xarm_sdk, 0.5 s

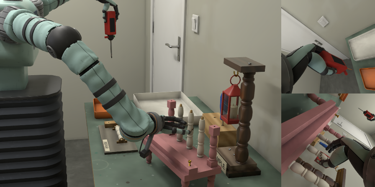R 542 -487 978, 96 -3 -27, 3 100 0, 38, tips 13 15 105, 18 65 105, 4 65 105. L 397 243 1231, 0 1 -100, -88 -48 0, 36, tips 11 -11 104, 17 -59 105, 4 -61 105. Base. Camera 228 -1497 1415, 17 94 -30, 98 -17 0
right.set_servo_cartesian([542.2, -486.6, 977.8, 179.2, 74.1, 177.4])
right.set_gripper_position(396)
right.move_thumb(13.0, 14.5, 104.8)
right.move_index(17.6, 64.6, 105.1)
right.move_middle(3.5, 64.7, 105.1)
left.set_servo_cartesian([397.0, 242.6, 1230.6, -179.8, 0.3, -61.1])
left.set_gripper_position(384)
left.move_thumb(10.9, -11.2, 104.4)
left.move_index(17.4, -59.5, 104.9)
left.move_middle(4.0, -61.0, 104.7)
base.move(0.0, 0.0, 0.0)

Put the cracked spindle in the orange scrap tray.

right.set_servo_cartesian([558.6, -486.3, 973.7, 179.4, 74.2, 177.5])
right.set_gripper_position(387)
right.move_thumb(13.1, 16.4, 104.8)
right.move_index(17.5, 63.9, 105.3)
right.move_middle(3.6, 63.3, 105.1)
left.set_servo_cartesian([396.6, 242.5, 1231.7, -179.8, 0.2, -61.1])
left.set_gripper_position(223)
left.move_thumb(12.7, -38.1, 98.5)
left.move_index(16.5, -45.1, 101.1)
left.move_middle(3.4, -50.4, 101.3)
base.move(0.0, 0.1, 0.0)
